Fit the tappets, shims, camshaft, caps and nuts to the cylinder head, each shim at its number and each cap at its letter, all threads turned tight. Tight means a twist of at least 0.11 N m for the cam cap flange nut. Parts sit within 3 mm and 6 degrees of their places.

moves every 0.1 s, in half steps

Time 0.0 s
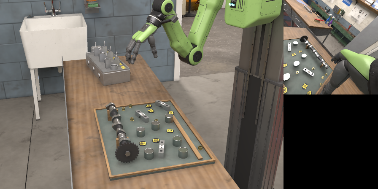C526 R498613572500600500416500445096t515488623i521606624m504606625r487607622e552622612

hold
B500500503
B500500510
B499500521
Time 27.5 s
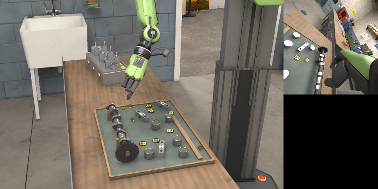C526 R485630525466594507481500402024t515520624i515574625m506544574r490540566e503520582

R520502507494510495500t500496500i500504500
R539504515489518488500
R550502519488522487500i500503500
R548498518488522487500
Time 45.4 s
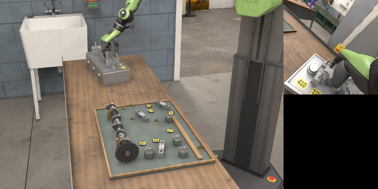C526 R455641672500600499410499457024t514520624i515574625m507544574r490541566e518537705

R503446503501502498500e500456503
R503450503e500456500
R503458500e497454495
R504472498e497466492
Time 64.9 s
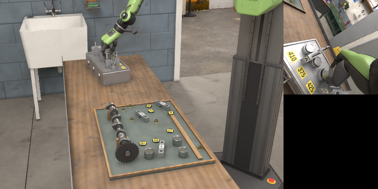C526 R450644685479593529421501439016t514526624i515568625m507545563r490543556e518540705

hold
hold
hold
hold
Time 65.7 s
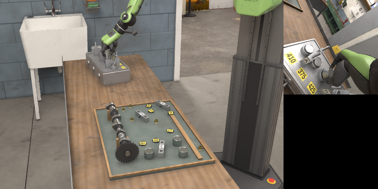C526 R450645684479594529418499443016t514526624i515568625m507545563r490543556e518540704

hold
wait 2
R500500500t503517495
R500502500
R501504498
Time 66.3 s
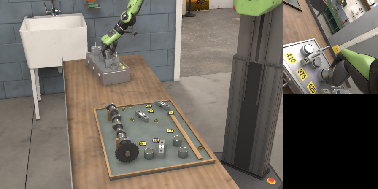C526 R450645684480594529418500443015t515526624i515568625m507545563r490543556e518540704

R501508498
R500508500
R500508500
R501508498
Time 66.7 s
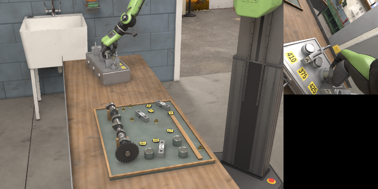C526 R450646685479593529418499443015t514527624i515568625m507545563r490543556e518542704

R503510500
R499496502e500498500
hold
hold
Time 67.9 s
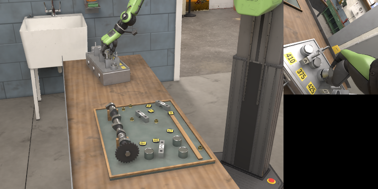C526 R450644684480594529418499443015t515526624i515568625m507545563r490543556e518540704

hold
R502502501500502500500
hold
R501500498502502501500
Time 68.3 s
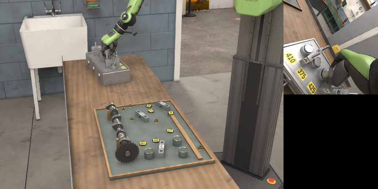C526 R450645685480594529417499444015t515526624i515568625m507545563r490543556e518540703

R500500500
R500500500
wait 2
Rt501516495
hold
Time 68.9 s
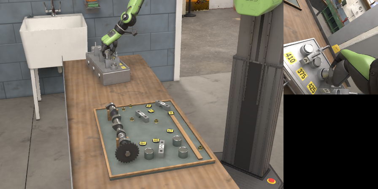C526 R450645685480593530417500444015t515526624i515568625m507545563r490543556e517540703

hold
R500504500
R500506500
R500508500
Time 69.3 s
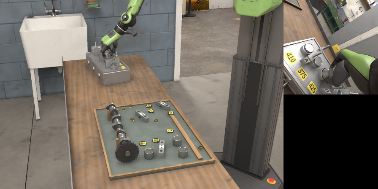C526 R450646685480593530417499444016t515526623i515568625m507545563r490543556e517540703

R501506498
R501508498e498506496
R500510500e498508499
R500510500e498510499
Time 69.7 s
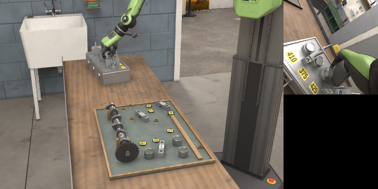C526 R450647685480593530417500444015t515526623i515568625m507545563r490543556e517542703

R500508500e498508499
R501506498e498506499
R501506498e498506499
R500504500e498506499
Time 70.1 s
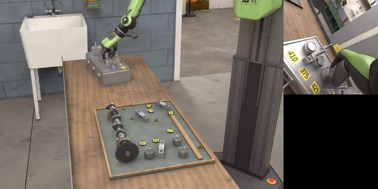C526 R450649685480593530417500445015t515526623i515568625m507545563r490543556e517544703

R500504500e500504500
Re500502500
hold
hold
Rt501511498i502490498
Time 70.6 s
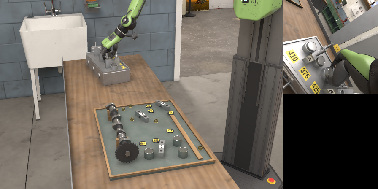C526 R450649685479593530417499444016t515526623i515568625m507545563r490543556e517544703

Rt500503500i500498500
Rt500499500i500501500
Rt500498500i500503500
Rt500497500i500504500
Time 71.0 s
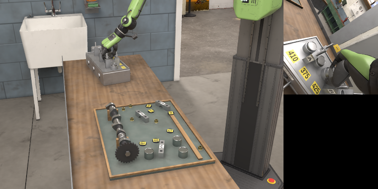C526 R450650685479593530417499444019t515524624i514570625m507545563r490543556e517544703

Rt500497500
hold
Ri500501500
Rm500500501
Rm500499505r500498504
Rt500499500m500498507r500499505
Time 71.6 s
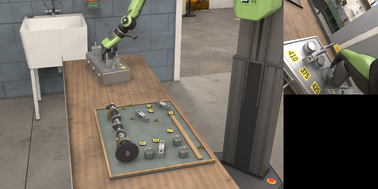C526 R450650685480593530417499444023t514521624i514573625m507545564r490543556e517544703

Rm500498508r500499505
Rm499500506r500499506
Rt501499500
Rr500499504
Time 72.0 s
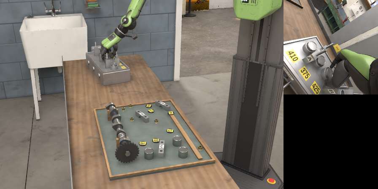C526 R450650685480593530417499444023t514521624i514574625m506543573r490541564e517544703

R500494500m500500502r500499502e498494499
R500480500e498480499
R500464500e500466500
R503450500e505460507
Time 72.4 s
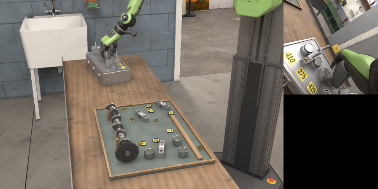C526 R450645685479593530417499444024t515520624i515574625m506543574r490540566e517541703

R503442500e507458514
R503444500e503456508
R504448501e502456504
R504448501e500456500
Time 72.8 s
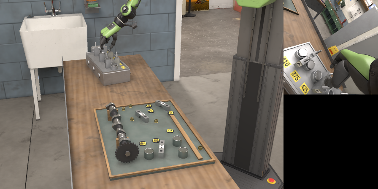C526 R450634685478593529417498444024t515520624i515574625m506543574r490540566e518531704

R503448500e500456500
R503452500e497454495
R504464501e493454486
hold
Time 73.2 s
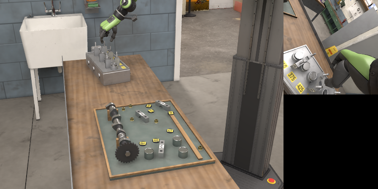C526 R450625685479593530417499444024t515520624i515574625m506543574r490540566e518521703

hold
R498502499
hold
hold
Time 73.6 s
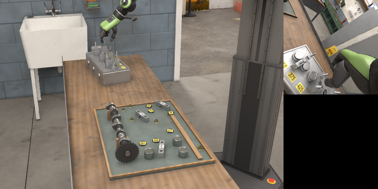C526 R450626685480593530417499444024t515520624i515574625m506543574r490540566e517520703

R516506490489498491500t500496501i501503500
R531512479480498483500
R539514476477496480500t500497500i500503500
R538512474476496479500
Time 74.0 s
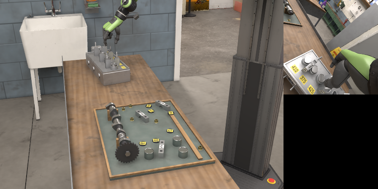C526 R457628680490598517418501443029t515517624i515577625m506543574r490540566e519522706

R539508473474496481500
R539506470476494482500
R532504475480494486500
R523500483485496490500
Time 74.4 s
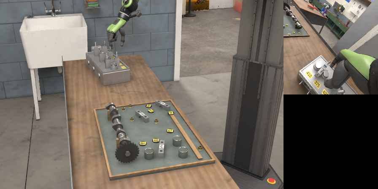C526 R464630674501600501420502439029t515517624i515577625m506543574r490540566e522525711

R513500490
R505500497497500497500
hold
hold
hold
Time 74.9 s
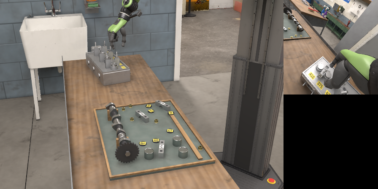C526 R465630673504600498421502439029t515517624i515577625m506543574r490540566e523525712

R500498500
B500500502
B501500508
B501500518
B502500529
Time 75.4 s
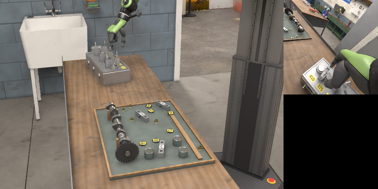C526 R465630671504600498422502438029t515517624i515577625m506543574r490540566e521525709

R500498494 B502500538
B503500547
B504500554
B504500561
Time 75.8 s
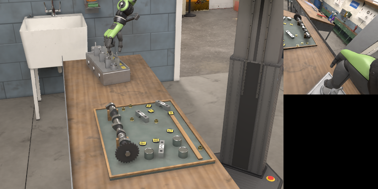C526 R463629649504600499430502429029t515517624i515577625m506543574r490540566e514525692

B504500567
R501498498 B505500574
R503498497 B506500578
B506500581
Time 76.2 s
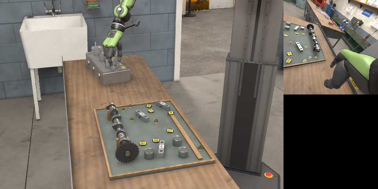C526 R465629612504600500445502416029t515517624i515577625m506543574r490540566e506525663

B505500582
B505500583
B506500583
B506500582
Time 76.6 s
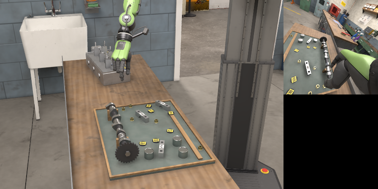C526 R481629565504600501470502405029t515517624i515577625m506543574r490540566e506525629

B505500579
B505500575
B505500570
B505500565
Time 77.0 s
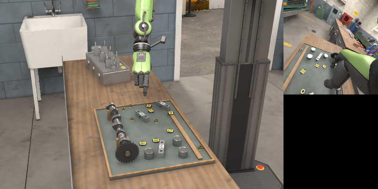C526 R500630534504600502489502401029t515517624i515577625m506543574r490540566e512525599

B504500558
R499500502 B503500550
B503500541
B502500532
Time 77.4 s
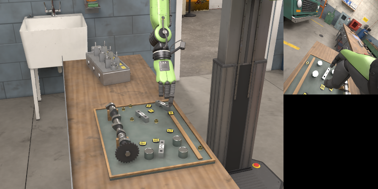C526 R521630510503600502507502400029t515517624i515577625m506543574r490540566e521525579

B502500522
R499500502 B501500513
R497500503
hold
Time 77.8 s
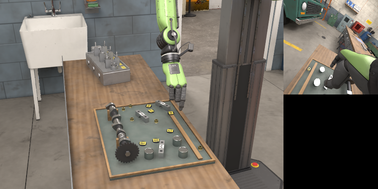C526 R527630505503600502512502401029t515517624i515577625m506543574r490540566e524525574

hold
hold
hold
hold
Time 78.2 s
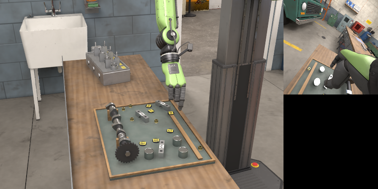C526 R527630505503600502512502401029t515517624i515577625m506543574r490540566e523525574

R500498500500498500500
R501496498501492498500
R503490497501486498500
R505488497503482497500
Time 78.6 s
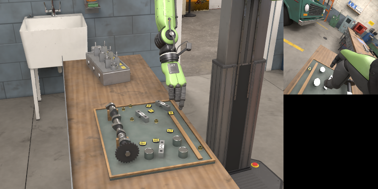C526 R527629505504600503517502401029t515517624i515577625m506543574r490540566e524525573

R504490498501486498500
hold
hold
hold
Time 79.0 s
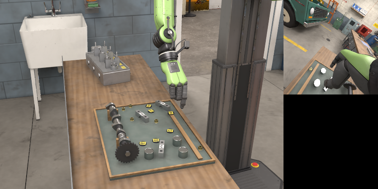C526 R527628504504600504523503403029t515517624i515577625m506543574r490540566e524524573

R500500500
R500510500e499512502
R502526501e499528502
R500542500e499540502
R500552497e499546502
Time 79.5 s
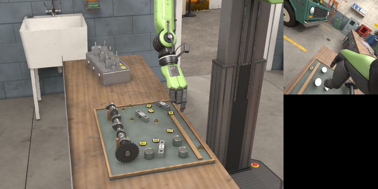C526 R528632505504600504523503403029t515517624i515577625m506543574r490540566e524529573

R500558497e499550504
R501556498e499548504
R500554497e499548502
R500552494e499546502
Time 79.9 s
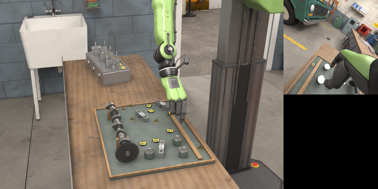C526 R528643505503600503522503403029t515517624i515577625m506543574r490540566e524540573

R500550494e500546500
R500550494e500544500
R500550494e499546502
R500546497e500544500
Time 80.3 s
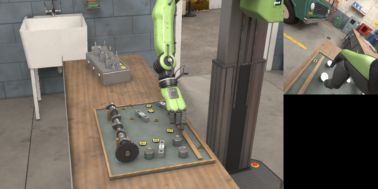C526 R527653505503600503522503403029t515517624i515577625m506543574r490540566e524550573

R500536497e503540497
R500518497e501522498
R501504498e500506500
hold
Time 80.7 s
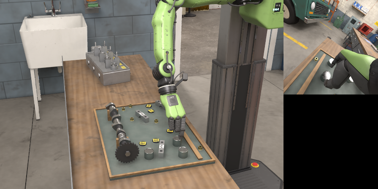C526 R527658504504600504523503403029t515517624i515577625m506543574r490540566e524555573

hold
hold
hold
R500506500e500508500
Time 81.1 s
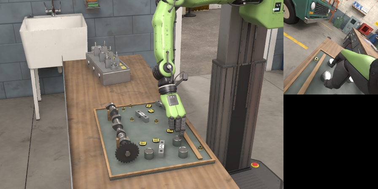C526 R527658504504600504523503403029t515517624i515577625m506543574r490540566e524555573

R500516500e500518500
R500522500e500524500
R500518500e500520500
hold
